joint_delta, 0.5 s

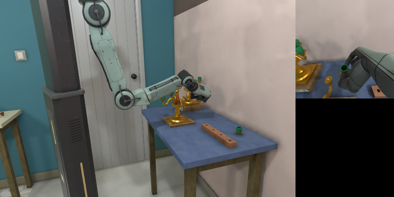R joints 25 7 102 25 -63 27, 660 -120 156, 40 54 -74, 78 -63 -3, 12, tips 23 34 129, 25 76 131, 8 54 76, -13 51 68. Torso joints 724. Base. Camera -294 -857 470, 58 78 -25, 80 -60 -5

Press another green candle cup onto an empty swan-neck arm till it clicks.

R459451643406429634488t502521489i503478487m500500500r500500500 B500500500
